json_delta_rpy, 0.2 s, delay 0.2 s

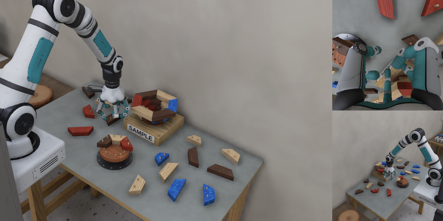R 547 6 107, 1 -1 -100, 92 -39 1, 58, tips 0 -37 147, 26 -8 108, 22 30 147, -22 30 147, -25 -9 108. Base. Camera -464 -790 1048, 72 39 -58, 52 -85 8

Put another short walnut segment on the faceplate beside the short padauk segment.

{"arm": {"position": {"x": 45.4, "y": 27.0, "z": -7.9}, "rotation": {"roll": -0.5, "pitch": -2.1, "yaw": 5.1}}}
